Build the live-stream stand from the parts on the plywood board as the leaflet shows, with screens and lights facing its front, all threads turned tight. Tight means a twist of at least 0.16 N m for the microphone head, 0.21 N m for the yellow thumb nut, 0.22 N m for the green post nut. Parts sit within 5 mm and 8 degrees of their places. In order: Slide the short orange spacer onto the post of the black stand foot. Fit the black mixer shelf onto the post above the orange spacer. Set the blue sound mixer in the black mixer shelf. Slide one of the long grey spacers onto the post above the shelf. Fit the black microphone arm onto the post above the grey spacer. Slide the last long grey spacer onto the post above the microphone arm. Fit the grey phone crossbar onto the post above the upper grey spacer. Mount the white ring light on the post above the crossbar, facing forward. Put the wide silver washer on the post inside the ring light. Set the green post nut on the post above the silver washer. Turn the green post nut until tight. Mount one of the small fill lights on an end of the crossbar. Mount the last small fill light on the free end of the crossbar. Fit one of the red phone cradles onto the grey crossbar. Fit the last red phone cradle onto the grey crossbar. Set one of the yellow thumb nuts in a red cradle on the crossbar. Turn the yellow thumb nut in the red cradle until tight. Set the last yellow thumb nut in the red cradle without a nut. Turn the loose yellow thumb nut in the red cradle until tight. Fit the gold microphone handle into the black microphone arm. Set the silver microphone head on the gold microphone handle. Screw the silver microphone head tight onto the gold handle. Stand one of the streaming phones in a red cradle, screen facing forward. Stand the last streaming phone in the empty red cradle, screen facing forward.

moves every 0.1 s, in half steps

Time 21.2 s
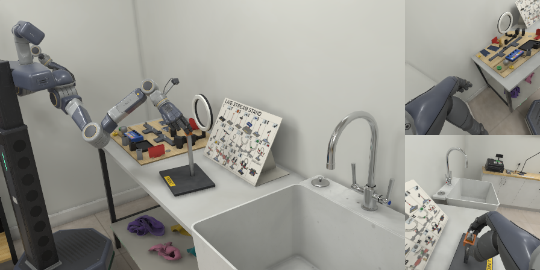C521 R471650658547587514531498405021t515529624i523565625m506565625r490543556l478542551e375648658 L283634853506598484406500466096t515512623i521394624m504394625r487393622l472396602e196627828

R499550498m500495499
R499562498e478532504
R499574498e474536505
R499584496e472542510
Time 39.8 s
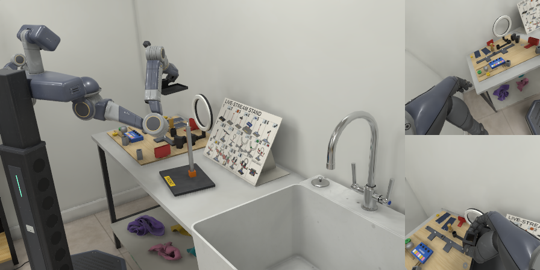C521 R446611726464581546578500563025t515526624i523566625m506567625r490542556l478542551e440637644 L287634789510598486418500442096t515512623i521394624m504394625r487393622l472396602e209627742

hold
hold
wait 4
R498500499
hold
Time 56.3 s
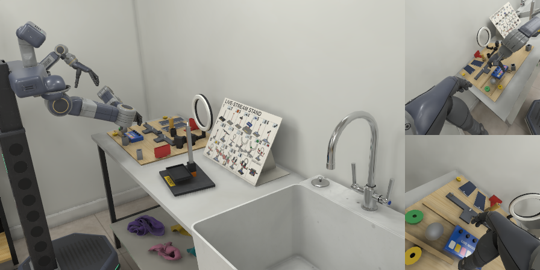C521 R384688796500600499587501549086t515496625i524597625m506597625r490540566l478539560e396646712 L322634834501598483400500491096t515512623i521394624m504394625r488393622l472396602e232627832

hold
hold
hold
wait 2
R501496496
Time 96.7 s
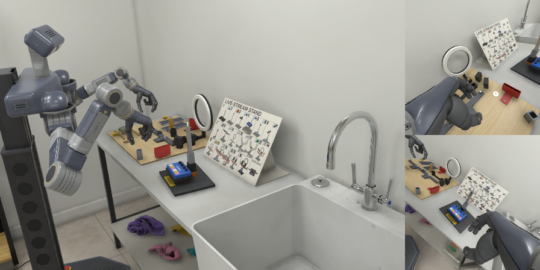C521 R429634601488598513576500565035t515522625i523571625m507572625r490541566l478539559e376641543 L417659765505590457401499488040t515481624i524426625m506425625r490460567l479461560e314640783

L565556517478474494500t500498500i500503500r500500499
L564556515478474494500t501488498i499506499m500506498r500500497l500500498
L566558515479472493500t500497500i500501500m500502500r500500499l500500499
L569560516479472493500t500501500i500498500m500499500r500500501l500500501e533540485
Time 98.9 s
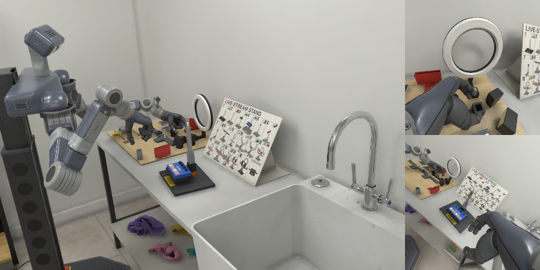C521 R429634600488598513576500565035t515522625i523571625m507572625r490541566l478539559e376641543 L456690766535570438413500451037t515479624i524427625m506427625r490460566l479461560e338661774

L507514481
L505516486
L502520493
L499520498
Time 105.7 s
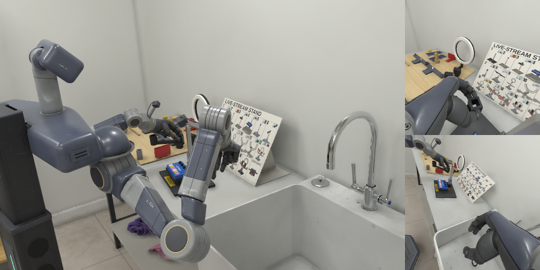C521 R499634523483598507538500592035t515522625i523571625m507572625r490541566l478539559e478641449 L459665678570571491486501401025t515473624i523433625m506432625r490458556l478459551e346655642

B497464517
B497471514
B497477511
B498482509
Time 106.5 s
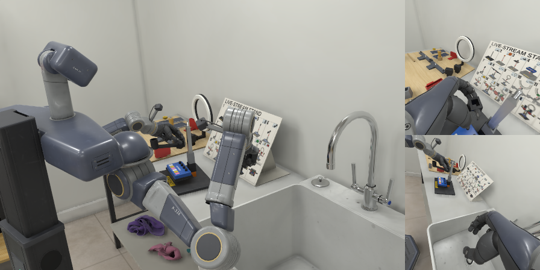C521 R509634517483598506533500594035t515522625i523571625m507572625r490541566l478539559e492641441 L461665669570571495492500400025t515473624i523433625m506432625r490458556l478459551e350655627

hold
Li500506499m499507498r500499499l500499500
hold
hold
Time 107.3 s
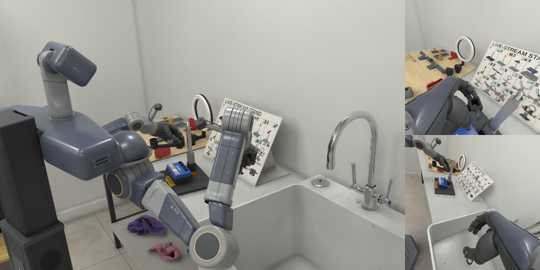C521 R509634517483598506533500594035t515522625i523571625m507572625r490541566l478539559e492641441 L461664670571571495493500400025t515473624i524433625m506432625r490457556l478458551e350654628

L501452496500486500500
L501444496500482500500e524472520
L503444495500480500500e529464523
L505448495500478500500
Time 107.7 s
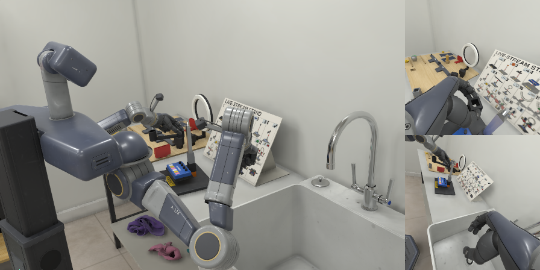C521 R509634517483598506533500594035t515522625i523571625m507572625r490541566l478539559e492641441 L461653669571571504506500400025t515473624i524433625m506432625r490457556l478458551e355649632

L507452494500480500500
L509458493500482500500
L511460495500482500500
L515460494500482500500
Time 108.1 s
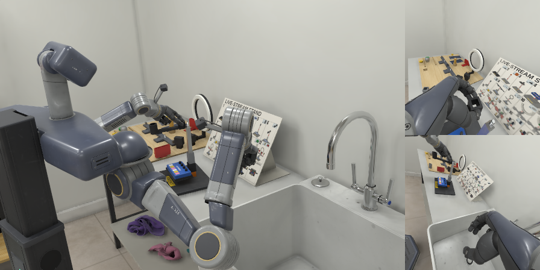C521 R509634517483598506533500594035t515522625i523571625m507572625r490541566l478539559e492641441 L464643669569570515520500402025t515473624i524433625m506432625r490457556l478458551e363643635

L523454492500480500500e553460512
L526450491500480500500e561452510
L522456490500484500500e554458506
L514470492500490500500
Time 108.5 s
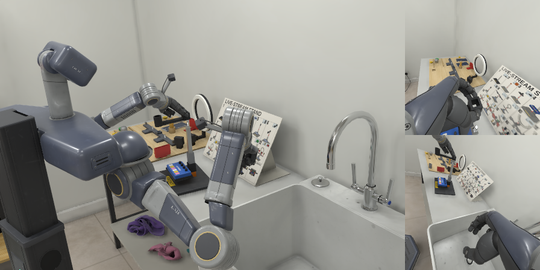C521 R509634517483598506533500594035t515522625i523571625m507572625r490541566l478539559e492641441 L469633667567570524534500406025t515473624i524433625m506432625r490457556l478458551e375634637

L505484496
L500494500
hold
hold
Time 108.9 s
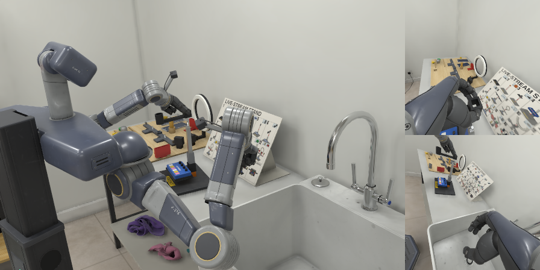C521 R509634517483598506533500594035t515522625i523571625m507572625r490541566l478539559e492641441 L470631667566570525536500407025t515473624i524433625m506432625r490457556l478458551e377632637

L498498499
hold
L496498495
L498498486499500502500
L499500480499500504500
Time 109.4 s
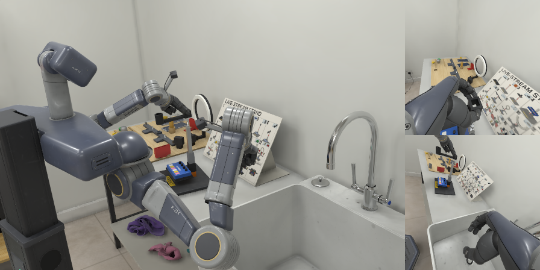C521 R509634517483598506533500594035t515522625i523571625m507572625r490541566l478539559e492641441 L470631666566571525536500407025t515473624i524433625m506432625r490457556l478458551e378632637

L499500475499500504500
L499500473499500504500
L497500476497500505500
L499504480497500505500
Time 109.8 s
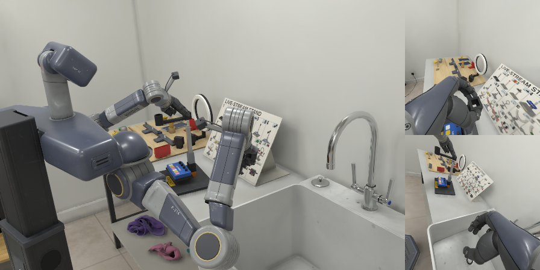C521 R509634517483598506533500594035t515522625i523571625m507572625r490541566l478539559e492641441 L470632660563574524536500407025t515473624i524433625m506432625r490457556l478458551e380632636

L499506482
L498508486501500502500
hold
L498504499
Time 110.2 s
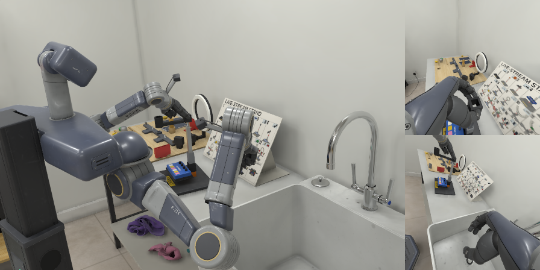C521 R509634517483598506533500594035t515522625i523571625m507572625r490541566l478539559e492641441 L471633658562575524536501407025t515473624i524433625m506432625r490457556l478458551e381632636

L498510501
L496512501
L496512499e494504500
L498510499e494498502
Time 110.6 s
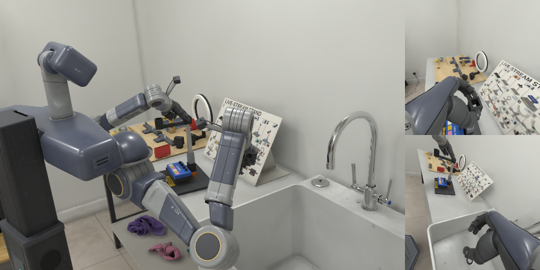C521 R509634517483598506533500594035t515522625i523571625m507572625r490541566l478539559e492641441 L471636658562575524536501407025t515473624i524433625m506432625r490457556l478458551e381633636

L498510499e496502501
L498510499e501510498
L498510501e499508498
L498510501
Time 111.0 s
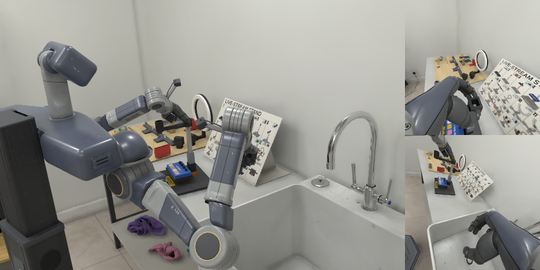C521 R509634517483598506533500594035t515522625i523571625m507572625r490541566l478539559e492641441 L471638658562575524536501407025t515473624i524433625m506432625r490457556l478458551e380634636

L496510499
L496508499
L498510499
L498510499
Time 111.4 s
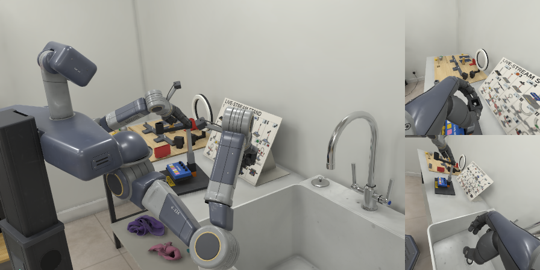C521 R509634517483598506533500594035t515522625i523571625m507572625r490541566l478539559e492641441 L471641658562575524536501407025t515473624i524433625m506432625r490457556l478458551e379636636

L498510499
L496512501
L496516501
L498522499
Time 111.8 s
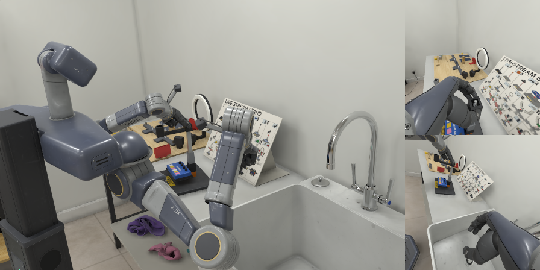C521 R509634517483598506533500594035t515522625i523571625m507572625r490541566l478539559e492641441 L471644658562575524535501406025t515473624i524433625m506433625r490457556l478458551e379638635

L498528499
L498534501e491516496
L496544501e488518495
L498556499e490526492
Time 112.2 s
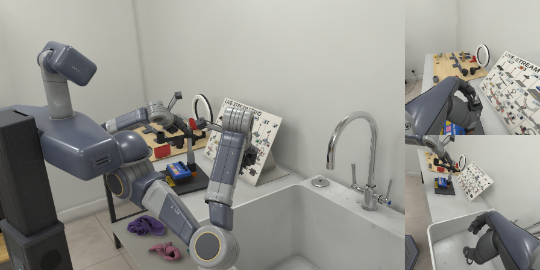C521 R509634517483598506533500594035t515522625i523571625m507572625r490541566l478539559e492641441 L471652658562575524535501406025t515473624i524433625m506433625r490457556l478458551e377642634

L498568499e489536489
L498566501e489532489
L496552501
L498532499
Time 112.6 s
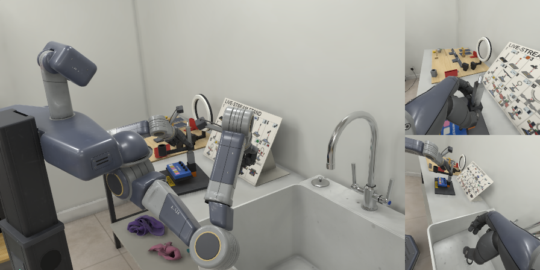C521 R509634517483598506533500594035t515522625i523571625m507572625r490541566l478539559e492641441 L471666658562575524535501406025t515473624i524433625m506433625r490457556l478458551e374649632

L498520499
L498510499
hold
L498502501498500501500
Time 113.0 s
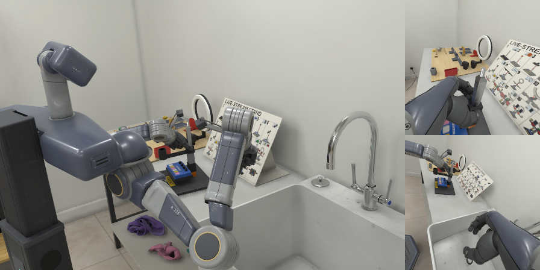C521 R509634517483598506533500594035t515522625i523571625m507572625r490541566l478539559e492641441 L470668658562574524536501407025t516473624i524433625m506433625r490457556l478458551e374650631

L498502501
hold
Lt501494499i499503500m500503499
Lt500501500i500501500m500501500
Lt500502500i500498500m500498500
Lt500502500i500497500m500497500
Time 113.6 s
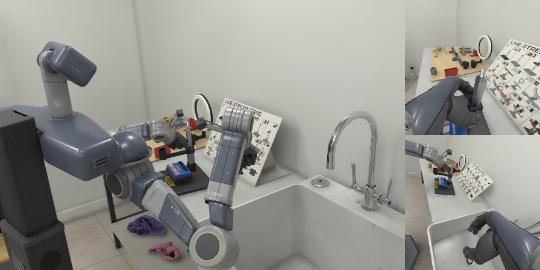C521 R509634517483598506533500594035t515522625i523571625m507572625r490541566l478539559e492641441 L470669658562575524536500407029t516475624i524432625m506431625r490457556l478458551e374650631

Lt500503500i500496500m500496500
Lt500504500i500496500m500496500r500501502l500501501
Li500497500m500497500r500502506l501503503
Li500498500m500498500r500501504l500502504
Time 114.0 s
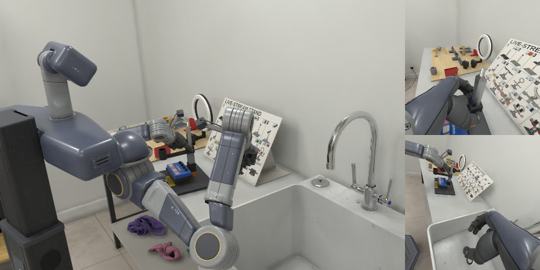C521 R509634517483598506533500594035t515522625i523571625m507572625r490541566l478539559e492641441 L471669658562575524536500407037t515479624i524427625m506427625r490459559l478460553e374650631

Lr500503504l501502506
Lr500501505
L495494497l501500504
L489488497l500500502
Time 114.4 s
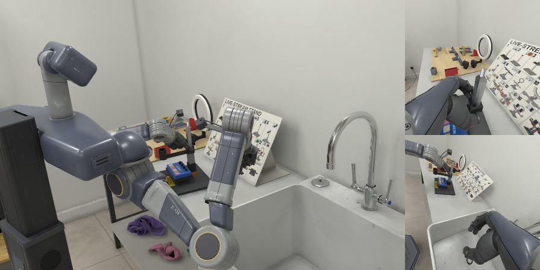C521 R509634517483598506533500594035t515522625i523571625m507572625r490541566l478539559e492641441 L470668657562575524535500407038t515479624i524427625m506426625r490460564l479461558e374650631

L482480495r500500502l500500502
L477476492
L475470490r500500501
L470466490e484484509
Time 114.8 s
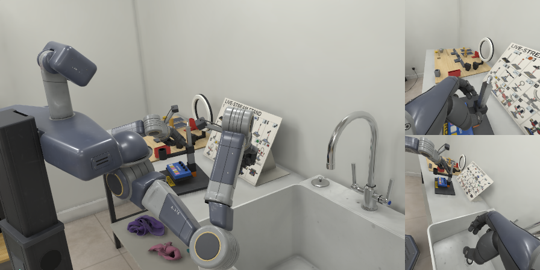C521 R509634517483598506533500594035t515522625i523571625m507572625r490541566l478539559e492641441 L465662656562575524536500407038t515479624i524427625m506426625r490460566l479461560e371650632

L470468490e484484509
L475474490
L484482494
hold
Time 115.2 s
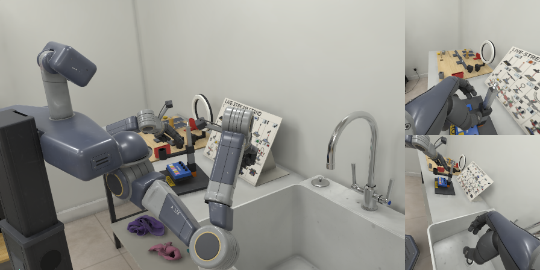C521 R509634517483598506533500594035t515522625i523571625m507572625r490541566l478539559e492641441 L461657654562575524536500407038t515479624i524427625m506426625r490460566l479461560e368647633

hold
hold
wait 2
L496498501
hold
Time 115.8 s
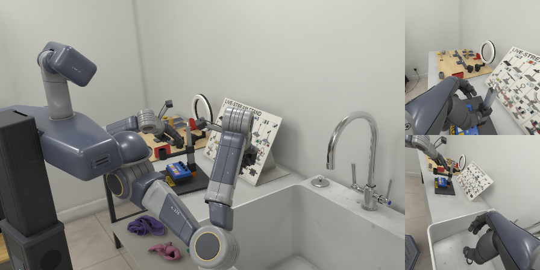C521 R509634517483598506533500594035t515522625i523571625m507572625r490541566l478539559e492641441 L461657654562575524536500407038t515479624i524427625m506426625r490460566l479461560e368647633

hold
hold
L486504510t500501500i500499500m500499500
L471510524500502500500
L455518539500504500500
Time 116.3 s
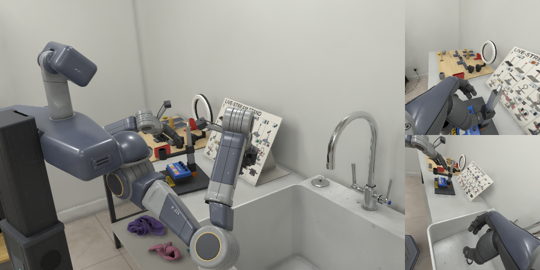C521 R509634517483598506533500594035t515522625i523571625m507572625r490541566l478539559e492641441 L459659657562575523535500406039t515480624i524426625m506426625r490460566l479461560e364648633

L443524551501506498500e425516485
L434526560501506498500e413516478
L427530566499508498500e413518470
L427530568499510498500e418516465
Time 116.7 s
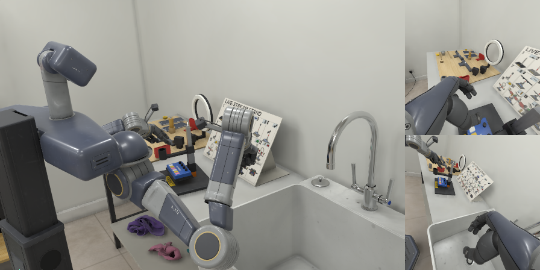C521 R509634517483598506533500594035t515522625i523571625m507572625r490541566l478539559e492641441 L445665670564574520530500405040t515480624i524426625m506426625r490460566l479461560e346652628

L427530568501510498500e425512463
L425530568501508498500e434506464
L425532568501510498500e443502468
L427530568501510498500e451496474
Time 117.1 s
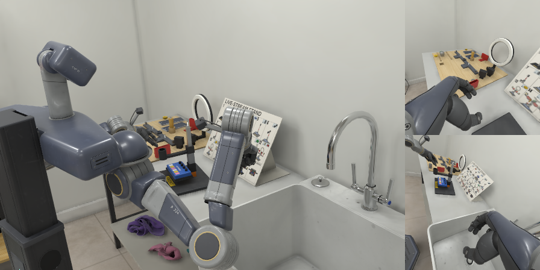C521 R509634517483598506533500594035t515522625i523571625m507572625r490541566l478539559e492641441 L429672685566573516523500403040t515480624i524426625m506426625r490460566l479461560e331654620

L427530568499510498500e459488480
L427530568499510498500e467482486
L427530568501510498500e473478493
L427530568501508498500e482478501
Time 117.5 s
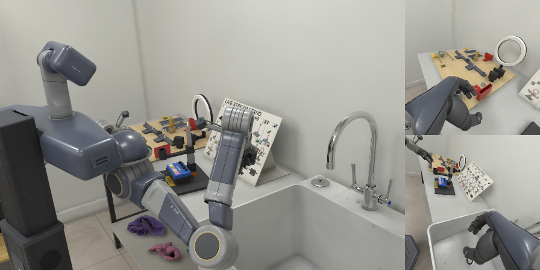C521 R509634517483598506533500594035t515522625i523571625m507572625r490541566l478539559e492641441 L414679700569572510515500401040t515480624i524426625m506426625r490460566l479461560e323650617

L427528566501508498500e491482505
L434526562e502490508
L442522553500504500500
L457518539500504500500
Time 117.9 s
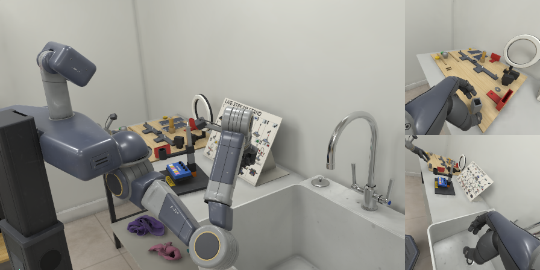C521 R509634517483598506533500594035t515522625i523571625m507572625r490541566l478539559e492641441 L399685714570571507510500401040t515480624i524426625m506426625r490460566l479461560e323648618

L470512525
L487506512
hold
L499498498
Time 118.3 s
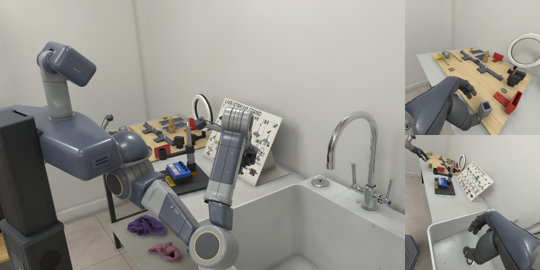C521 R509634517483598506533500594035t515522625i523571625m507572625r490541566l478539559e492641441 L395687718570571506509500400040t515480624i524426625m506426625r490460566l479461560e325649619

hold
hold
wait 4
L512500497500502500500
L522502498
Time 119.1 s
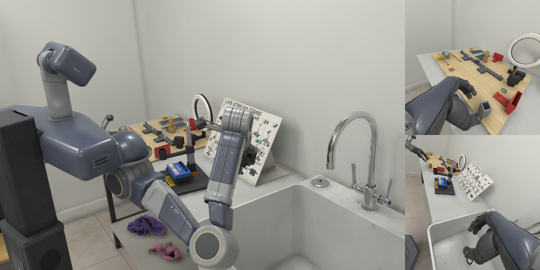C521 R509634517483598506533500594035t515522625i523571625m507572625r490541566l478539559e492641441 L396687718570571506509500400040t515480624i524426625m506426625r490460566l479461560e325649619

L529506500
L529510500
L527512499e515498510
L522512498e513500509
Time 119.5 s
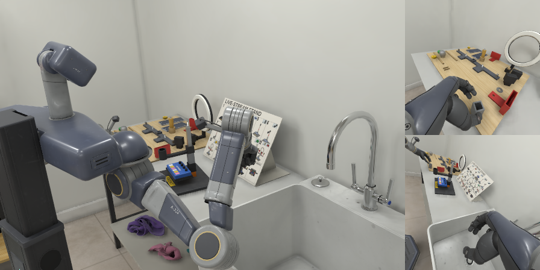C521 R509634517483598506533500594035t515522625i523571625m507572625r490541566l478539559e492641441 L403689718570571506509500400040t515480624i524426625m506426625r490460566l479461560e329650621

L514516498501500498500e512506505
L508520498
L502520499500500500500
L500518500
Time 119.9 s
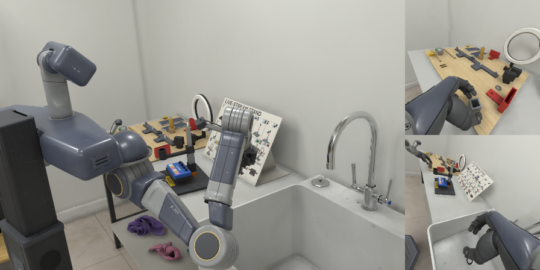C521 R509634517483598506533500594035t515522625i523571625m507572625r490541566l478539559e492641441 L405694718570571506508500400040t515480624i524426625m506426625r490460566l479461560e331651621

L499510498
hold
hold
hold
Lt500495500i500505500m500505500
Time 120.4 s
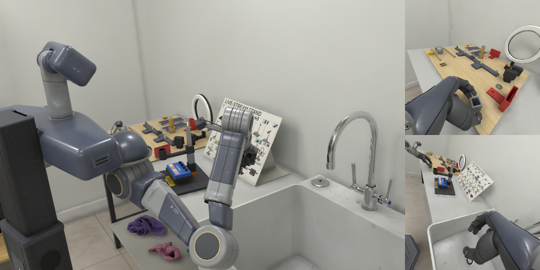C521 R509634517483598506533500594035t515522625i523571625m507572625r490541566l478539559e492641441 L405695718570571506508500400040t515480624i524426625m506426625r490460566l479461560e331652621

hold
Li500505500m500505500
Lt499497500i500505500m500505500
Lt499497500i500505500m500505500
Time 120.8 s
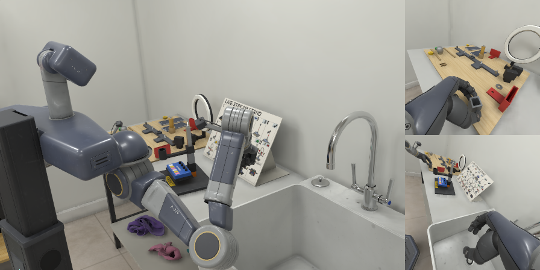C521 R509634517483598506533500594035t515522625i523571625m507572625r490541566l478539559e492641441 L405695718570571506508500400028t515475624i524433626m506432625r490460566l479461560e331652621

Lt500497500i500505500m500505500
Lt500496500i500506500m500505500
Lt500501500i500503500m500503500
Lt501495499i499502499m500502499l500500499
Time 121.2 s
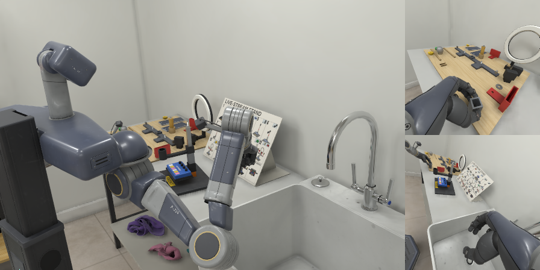C521 R509634517483598506533500594035t515522625i523571625m507572625r490541566l478539559e492641441 L405695718570571506509500400023t515475625i524436626m506436626r490460566l479461560e331652621

Lt501489497i499504498m500504498r500500497l501500497
Lt502483496i499505498m500505497
Lt501485496i499506498r500500497
Li499507498m500506497r500500497l501500497
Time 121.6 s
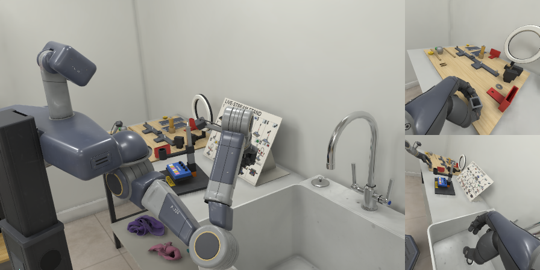C521 R509634517483598506533500594035t515522625i523571625m507572625r490541566l478539559e492641441 L405695718570571506508500400021t515472624i524436625m506436625r490460563l479461557e331652621

Li499508498m500507498r500500497
Lr500500497
Lr500500497l500500498
hold
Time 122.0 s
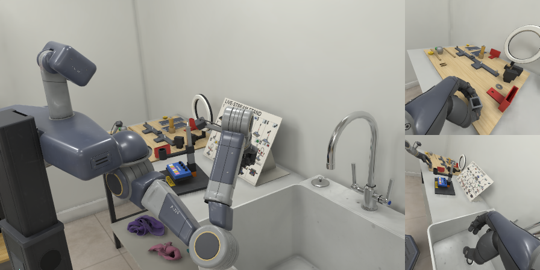C521 R509634517483598506533500594035t515522625i523571625m507572625r490541566l478539559e492641441 L405695718570571506508500400021t515472624i524436625m507436625r491460559l479461554e331652621

L499492498
L498482499r500499498l500499498
L501468496
L506456492500498500500
